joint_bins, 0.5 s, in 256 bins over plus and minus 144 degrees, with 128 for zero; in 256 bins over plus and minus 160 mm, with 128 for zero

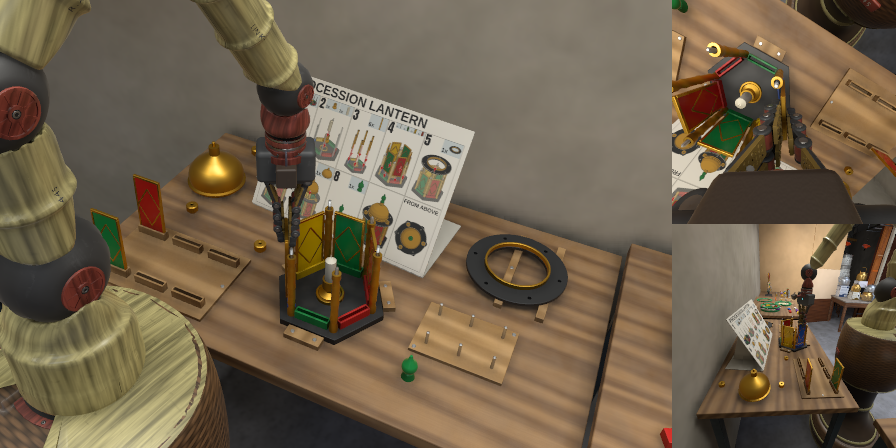R joints 2 -3 38 113 0 32 138, 439 -13 175, 0 0 -100, -64 77 0, 5. Torso joints 244. Base. Camera -234 -559 929, 64 42 -65, 58 -81 4

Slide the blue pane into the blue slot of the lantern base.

129 129 128 127 128 127 127 0 128 128 128 128
